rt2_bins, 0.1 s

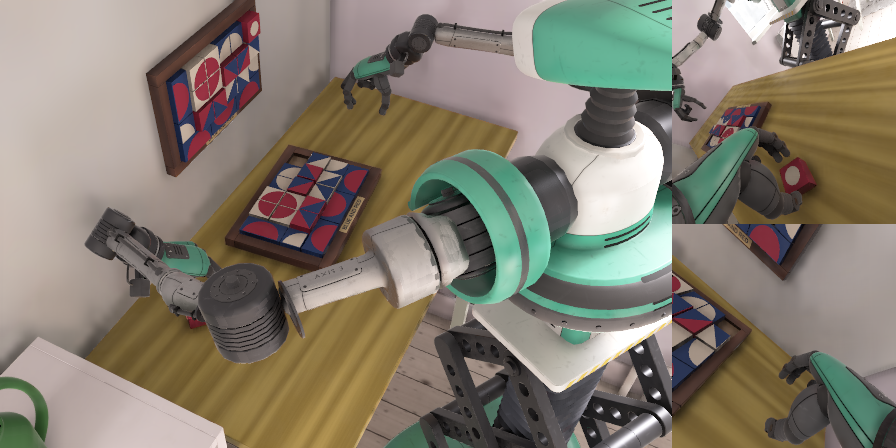R 650 -51 93, 0 0 -100, 81 59 0, 57, tips 15 11 125, 24 83 126, 6 83 125, -10 40 66, -21 39 60. L 382 484 50, 0 0 -100, 15 99 0, 49, tips 15 -14 125, 24 -78 125, 6 -78 126, -10 -40 66, -22 -39 60. Base. Camera -404 698 1045, 59 -37 -72, -53 -85 1

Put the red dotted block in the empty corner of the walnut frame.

0 128 128 128 128 128 128 106 128 128 128 128 128 128 128 128 128 128 128 128 128 128 128 128 128 124 128 128 128 146 128 126 128 128 129 128 128 130 128 128 128 128 128 128 128 128 128 128
